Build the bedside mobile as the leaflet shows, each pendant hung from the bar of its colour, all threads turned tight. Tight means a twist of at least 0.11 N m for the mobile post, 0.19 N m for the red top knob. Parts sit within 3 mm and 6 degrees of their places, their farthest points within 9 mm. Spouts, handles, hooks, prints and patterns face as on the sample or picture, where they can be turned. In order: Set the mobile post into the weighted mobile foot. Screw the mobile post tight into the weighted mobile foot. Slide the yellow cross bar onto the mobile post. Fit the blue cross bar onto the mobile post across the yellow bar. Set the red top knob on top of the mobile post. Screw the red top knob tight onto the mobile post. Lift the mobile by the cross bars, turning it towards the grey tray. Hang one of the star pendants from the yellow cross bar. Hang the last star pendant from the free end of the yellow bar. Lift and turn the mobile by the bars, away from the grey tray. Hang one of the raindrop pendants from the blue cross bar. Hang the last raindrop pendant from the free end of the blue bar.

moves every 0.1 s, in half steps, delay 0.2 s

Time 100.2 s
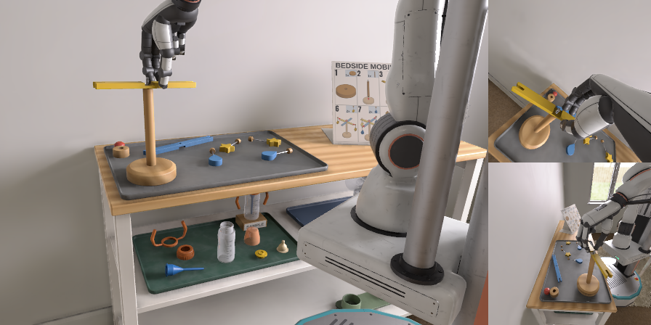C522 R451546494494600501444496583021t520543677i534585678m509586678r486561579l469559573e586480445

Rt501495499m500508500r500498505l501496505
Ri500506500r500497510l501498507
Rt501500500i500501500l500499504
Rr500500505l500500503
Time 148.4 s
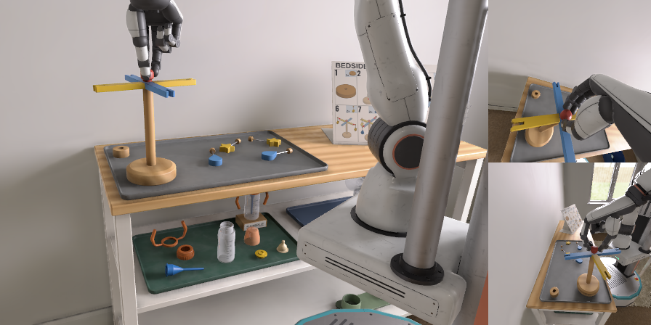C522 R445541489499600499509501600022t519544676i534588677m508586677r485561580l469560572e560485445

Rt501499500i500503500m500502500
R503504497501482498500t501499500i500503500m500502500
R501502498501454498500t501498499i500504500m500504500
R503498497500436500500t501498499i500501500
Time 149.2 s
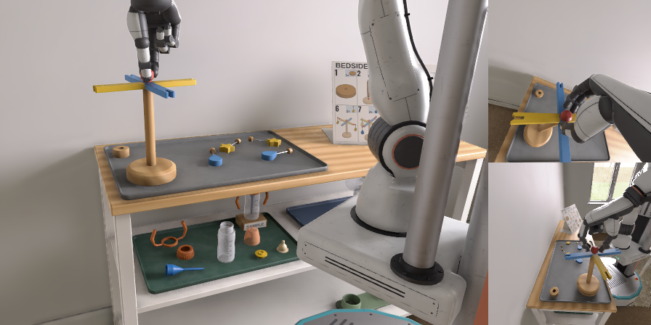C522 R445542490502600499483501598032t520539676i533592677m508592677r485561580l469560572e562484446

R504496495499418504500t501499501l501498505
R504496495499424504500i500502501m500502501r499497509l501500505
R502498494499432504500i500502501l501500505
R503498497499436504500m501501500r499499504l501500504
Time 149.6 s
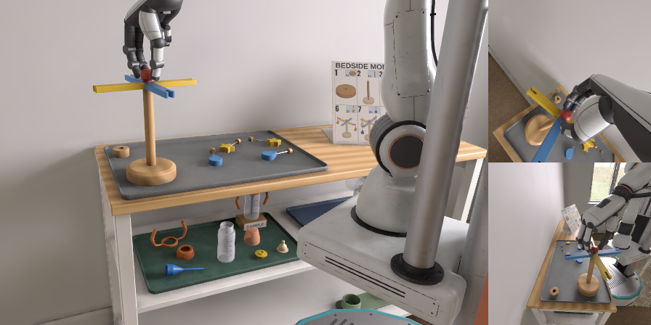C522 R446542490502600499428502569034t520538676i533593677m508594677r487560582l468558576e579480446

R503498497499440504500r500500503l502497505
R501498496499442504500r500500503l501498504
R501498496499442504500l501498504
R501500496499442502500r500500503
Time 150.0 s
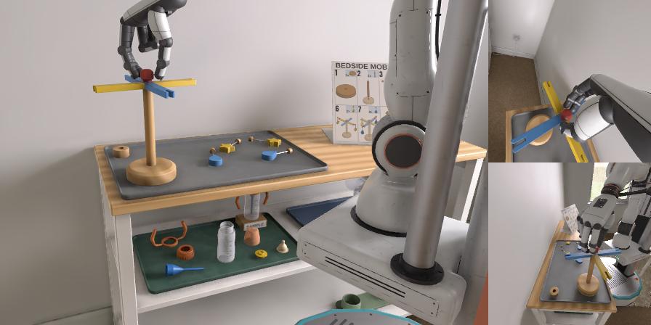C522 R446542490501600500404501527035t521538677i534594678m509595677r486557590l470556582e583480446

R501500496499440502500
R501500496497436500500
R501498496497432500500r500500501
R501500496497428500500
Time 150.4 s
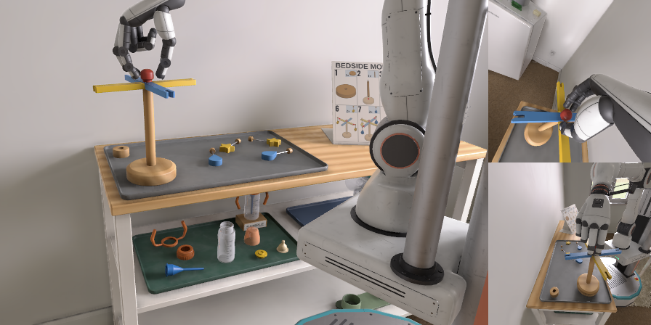C522 R445541490500600500403500477035t521538677i533594678m509595677r486557593l470555585e576481451

R502500494497424500500
R502502494497424497500t501504500i500496500m500497500
R504502495497426497500t501505500i500495500m500496500
R504506493497428497500t500505500i500495500m500496500
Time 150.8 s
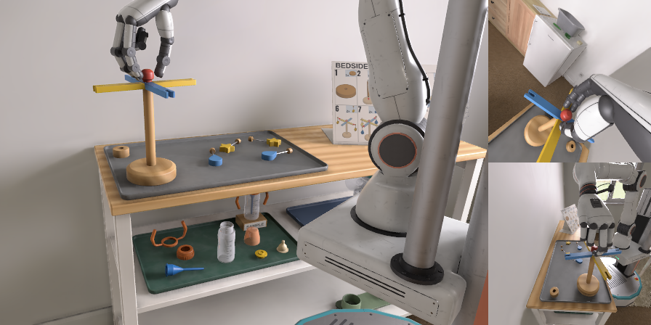C522 R445541490499600500430499428034t521539677i534594678m509594677r486557594l470555585e562486460

R509512489497436495500t500504500i500495500m500496500
R514528486495444491500t500504500i500499500m500496501
R518534484493460489500t500504500m500496500
R518536484493482486500t500501500i500496499m499500500
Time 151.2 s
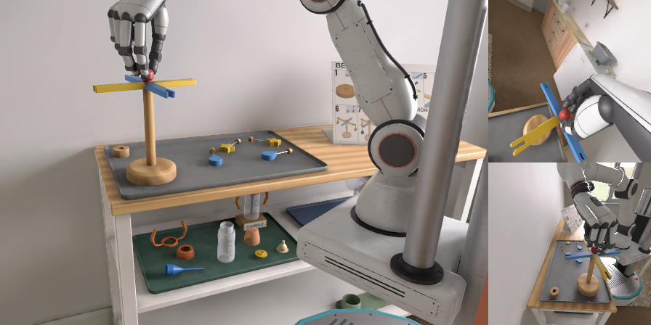C522 R445539490497600500472499404024t521544677i534591679m509589678r486557594l470555585e546496468

R517532486496504489500t500505499i499493499m500499499r500500499l500501499
R515526489496528492500t501511497i499491498m500496498r500500496l501500496
R509512492500548497500t502516495i499492497m500494497l501501496
R504504495500562500500t505516495i499494498r500500496l501501496
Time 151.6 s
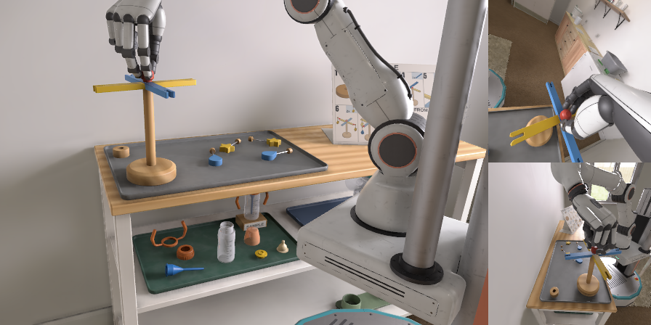C522 R445540489499600499475499403023t520544677i534588678m509588678r486557593l470556584e543498470

R501502496502568501500r500500496l501501496
R504502495502572501500r500501496
R502502494503576503500i498493498r500501496l500501497
R502502494503580503500r500501496l500501497
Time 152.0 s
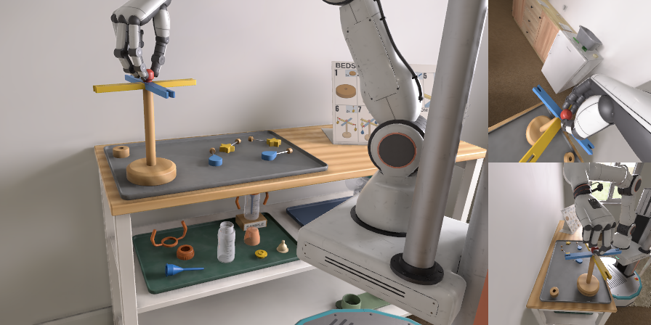C522 R445541490501600498429500429021t520546676i534588678m509588677r486557587l470557578e560487461

R501502496503576503500
R501502496503572503500i499492498r500501496l500501497
R501502496503566503500
R501502496503562503500
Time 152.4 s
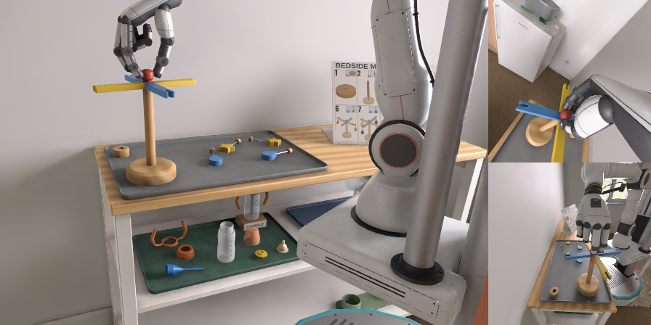C522 R445541490501600498404500472021t521545676i534588678m509588677r486558583l470558575e572482453

R500502494503560503500m500495499r499502498l500501499
R500502494503558500500
R501502493503558500500
R501504493503560500500
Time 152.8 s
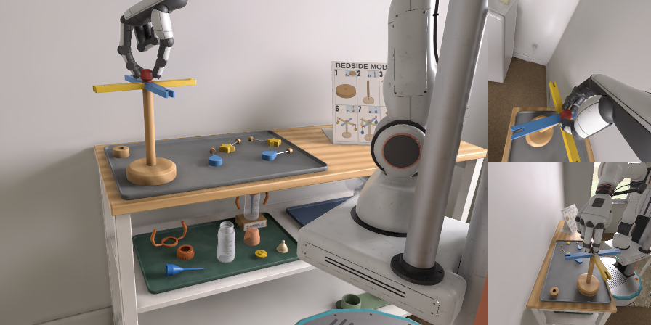C522 R446541490499600498402500519021t522545676i534588678m509587677r486560580l469559573e582480447

R500504494503562497500
R500504494503564497500
R501504496503572497500
R501504496503580497500
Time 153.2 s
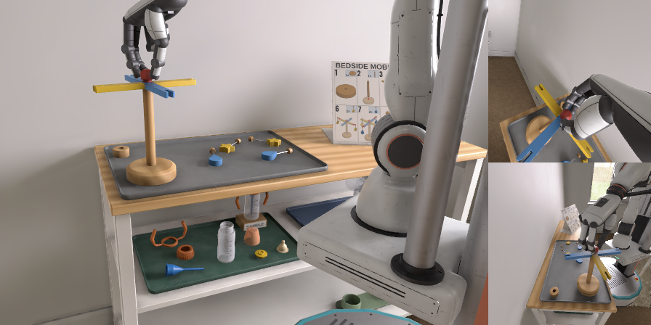C522 R446541490499600498420501561021t522545676i534588678m509587677r486560580l469560573e583480446

R498504496503586497500
R500504494501588496500
R501504493500586497500
R502506494500580497500t501510498i499496499m500497499
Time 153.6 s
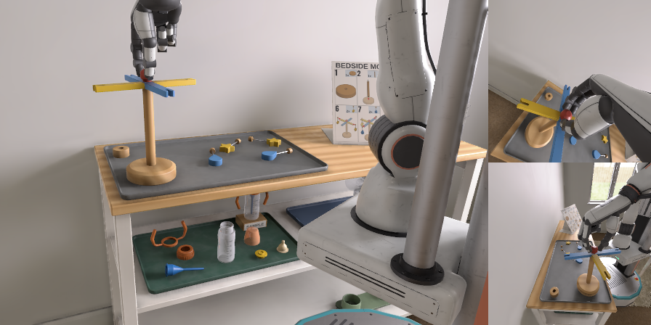C522 R445541490499600499478501597021t521545676i534588678m509587677r486560580l469560573e568482445

R502506494500570494500t500502500i500499500m500499500
R502506494500556494500t500499500i500501500m500501500
R502508494498530496500i500502500m500502500
Rt502500499i500503500m500503500
